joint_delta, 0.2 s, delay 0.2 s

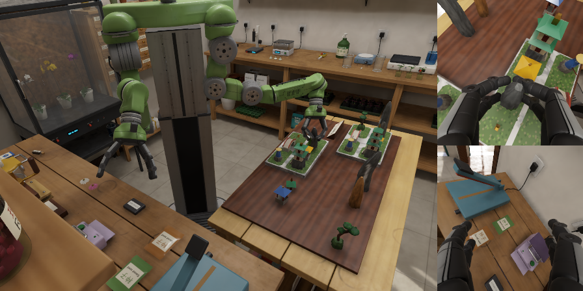R joints -11 -9 57 94 122 123 -150, 588 -162 300, 69 -13 -71, 20 -91 36, 126, tips 18 -74 147, 18 74 147, -18 74 147, -18 -74 147. L joints 88 -15 78 38 84 -134 44, 233 588 110, 54 -15 -82, -27 -96 0, 1, tips 18 11 142, 18 -6 141, -18 -22 146, -18 25 146. Torso joints 785. Base. Camera 1240 48 793, -83 8 -55, 13 99 -5

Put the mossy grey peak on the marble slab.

Rt500500500i500500500m500500500r500500500 L501500483506488515483499t500500500i500500500m500518494r500482493 B500500500
